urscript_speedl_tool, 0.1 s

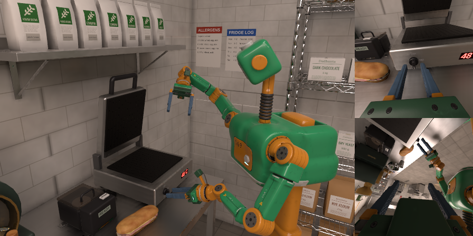R 7 302 1089, -13 61 -78, 98 17 -3, 80. L -23 625 955, -82 31 48, 51 0 86, 36. Camera 687, 0 29 96, 100 0 0

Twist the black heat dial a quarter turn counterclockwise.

speedl(in_tool([0.002, -0.003, -0.001, 0.00, 0.00, 0.00]), a=5) # right
rq_move(0) # right
speedl(in_tool([0.004, -0.004, 0.046, 0.00, 0.00, 0.00]), a=5) # left
rq_move(140) # left
